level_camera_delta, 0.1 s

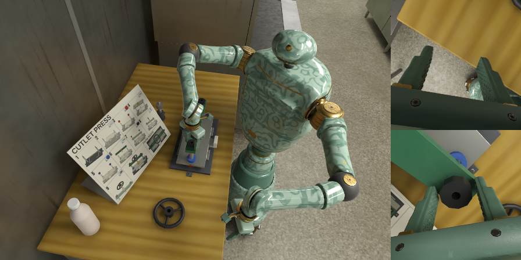R 11 925 720, 1 100 0, 70 -1 -71, 49. L 144 932 339, -34 94 -7, -18 1 98, 58. Base. Camera 2051, 2 76 65, 100 -3 0

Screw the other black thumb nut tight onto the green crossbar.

R500500501500500500460 L500500500 B500500500
